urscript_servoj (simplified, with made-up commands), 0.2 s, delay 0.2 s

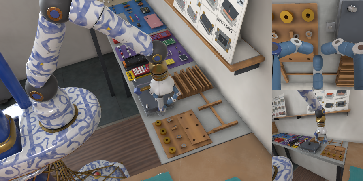R joints 29 25 8 112 -5 42 -72, 453 -167 930, 2 -1 -100, 60 80 0, 15, tips 0 -17 132, 13 7 132, -13 8 133. Torso joints 541. Base. Camera 189 -841 1695, 18 72 -68, 91 -38 -17
servoj([0.5130, 0.4324, 0.1351, 1.9588, -0.0854, 0.7335, -1.2543])
rq_move(227)
set_thumb([0.000, -0.017, 0.132])
set_index([0.013, 0.007, 0.132])
set_middle([-0.013, 0.008, 0.133])
set_torso([0.541])
set_base([0.000, 0.000, 0.0000])

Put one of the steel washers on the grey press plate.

servoj([0.5271, 0.4848, 0.1213, 1.9353, -0.1013, 0.7179, -1.2716])
rq_move(228)
set_thumb([0.000, -0.015, 0.133])
set_index([0.014, 0.007, 0.132])
set_middle([-0.014, 0.008, 0.133])
